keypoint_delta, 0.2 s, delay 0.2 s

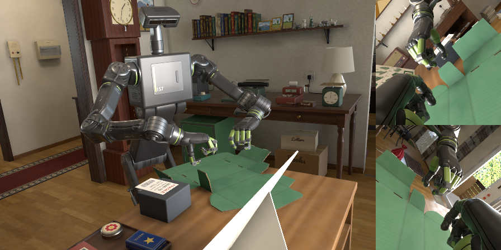R 41 394 1028, 40 92 1, 85 -38 36, 26, tips 17 18 106, 17 75 108, 7 43 74, -10 40 66, -21 40 59. L 167 401 1114, -14 92 -35, 69 35 64, 25, tips 16 -19 106, 17 -75 108, 6 -43 74, -10 -40 66, -21 -39 59. Base. Camera 490, -2 25 97, 100 7 0

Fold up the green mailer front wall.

R479480551449506510445525509t500500500i500500500m500500500r500500500l500500500 L470479546506508548497518539t500501501i500500500m500500500r500500499l500500500
